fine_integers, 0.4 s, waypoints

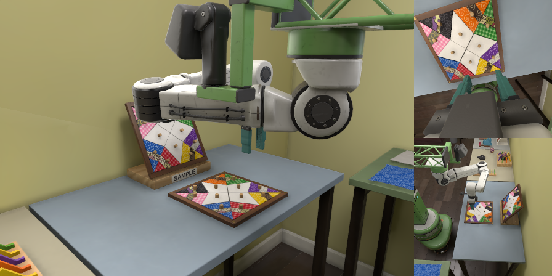R 600 -156 1006, 0 0 -100, -5 -100 0, 56. Base. Camera 41 627 1290, 67 -69 -26, -72 -70 0
59971,-15616,100556,31404,-788,47,5637,0,0,0

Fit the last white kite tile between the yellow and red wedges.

59941,-16279,101247,31397,-787,49,5637,1,-6,-1
